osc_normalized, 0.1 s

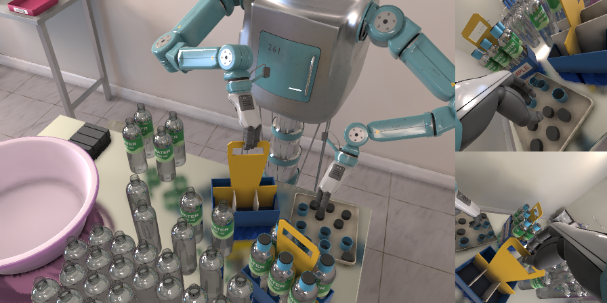R 447 56 288, 5 4 -100, 71 70 7, 0, tips 15 39 124, 22 54 125, 4 51 125. L 350 268 82, 0 0 -100, -100 0 0, 34, tips 15 -22 124, 21 -71 125, 4 -72 125. Base. Camera 1123 385 1003, -61 -36 -71, -52 85 2

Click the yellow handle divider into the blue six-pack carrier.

[0.002, 0.000, -0.019, 0.000, 0.000, 0.000, 1.00, 0.000, 0.000, 0.000, 0.000, 0.000, 0.000, 0.000, 0.000, 0.000, 0.000, 0.000, 0.000, 0.000, 0.000, 0.000, 0.29, 0.000, 0.000, 0.000, 0.000, 0.000, 0.000, 0.000, 0.000, 0.000, 0.000, 0.000, 0.000]
